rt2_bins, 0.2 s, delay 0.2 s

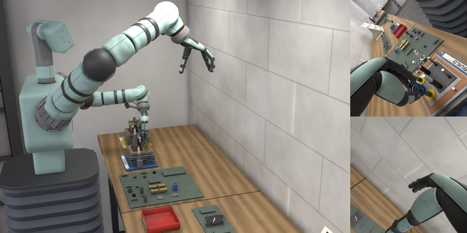R 484 -282 1465, 0 0 -100, 100 0 0, 81, tips 13 -10 103, 18 89 104, 3 90 105. L 409 390 1019, 0 0 -100, -2 100 0, 15, tips 13 -25 104, 20 -53 105, 5 -51 105. Base. Camera 85 -1640 1756, 22 93 -30, 97 -24 -3

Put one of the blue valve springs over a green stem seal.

0 128 128 128 128 128 128 0 128 128 128 128 128 128 128 128 128 128 128 117 128 128 128 254 128 128 128 128 128 128 128 128 128 128 128 128
